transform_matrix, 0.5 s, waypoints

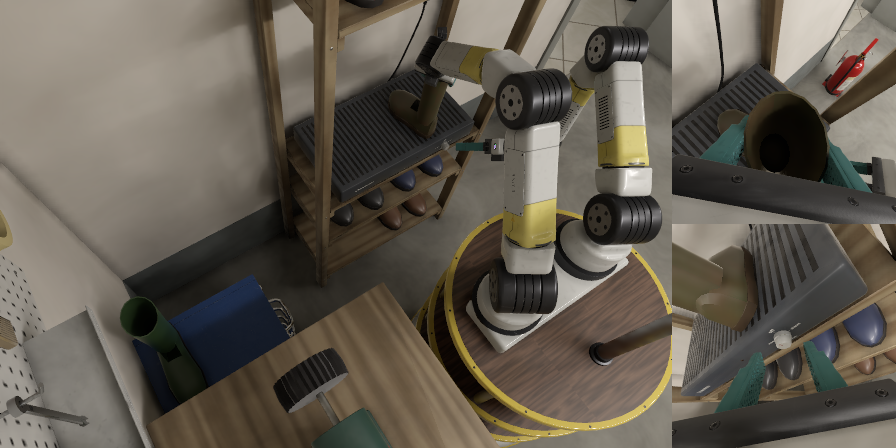R 569 -189 71, 71 42 -56, 0 -80 -60, 50. L 706 -125 301, 30 -49 -82, -85 -52 0, 73. Camera 10 711 1397, 36 -26 -89, -54 -84 3
right matrix: 0.704 0.002 0.711 0.569 -0.426 -0.799 0.424 -0.189 0.569 -0.601 -0.561 0.071; gripper: 0.050
left matrix: 0.424 -0.854 0.301 0.706 -0.698 -0.520 -0.492 -0.125 0.576 -0.001 -0.817 0.301; gripper: 0.073

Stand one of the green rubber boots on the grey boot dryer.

right matrix: 0.704 0.002 0.711 0.569 -0.425 -0.800 0.423 -0.189 0.569 -0.600 -0.562 0.071
left matrix: 0.426 -0.854 0.300 0.704 -0.701 -0.521 -0.487 -0.124 0.572 -0.003 -0.820 0.294; gripper: 0.110
